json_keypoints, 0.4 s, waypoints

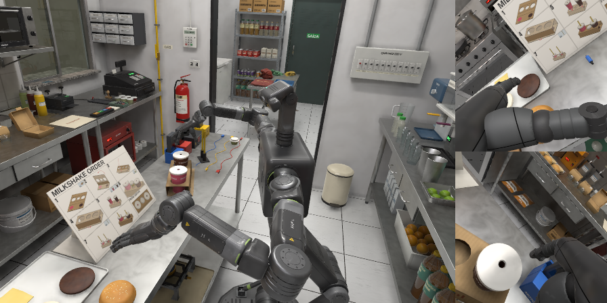R 437 -450 1050, 0 0 -100, 100 4 0, 96, tips 15 -12 123, 23 102 126, 6 107 125, -10 41 61, -21 39 56. L 436 376 1051, 0 0 -100, -97 26 0, 96, tips 115 7 57, 26 -141 100, 5 -153 102, -17 -145 98, -38 -123 84. Base. Camera 221 1055 1709, 0 -91 -42, -100 -1 4
{"right": {"points": [437.9, -449.1, 1170.2, 379.5, -451.7, 1050.4, 495.4, -447.6, 1050.0], "thumb": [15.0, -12.3, 122.9], "index": [23.0, 101.9, 125.5], "middle": [6.1, 107.1, 125.3], "ring": [-9.7, 41.3, 61.3], "little": [-21.2, 39.3, 55.7]}, "left": {"points": [436.6, 376.5, 1171.3, 380.2, 391.4, 1051.5, 492.2, 361.3, 1051.1], "thumb": [115.5, 7.5, 57.0], "index": [26.0, -140.8, 100.2], "middle": [4.7, -153.3, 101.8], "ring": [-17.5, -144.9, 97.6], "little": [-38.0, -122.8, 84.5]}, "base": [0.0, 0.0, 0.000]}

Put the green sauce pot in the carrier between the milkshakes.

{"right": {"points": [353.7, -575.8, 1239.4, 295.8, -570.0, 1119.5, 411.0, -583.1, 1119.4], "thumb": [15.1, -12.3, 122.9], "index": [23.1, 105.4, 124.1], "middle": [6.1, 106.8, 125.6], "ring": [-9.6, 41.0, 65.3], "little": [-21.2, 39.1, 58.8]}, "left": {"points": [435.9, 376.1, 1171.7, 379.6, 391.1, 1051.9, 491.6, 360.9, 1051.6], "thumb": [115.4, 8.3, 57.1], "index": [25.9, -141.5, 99.7], "middle": [4.3, -153.7, 101.4], "ring": [-17.3, -145.2, 97.5], "little": [-37.7, -123.5, 84.9]}}
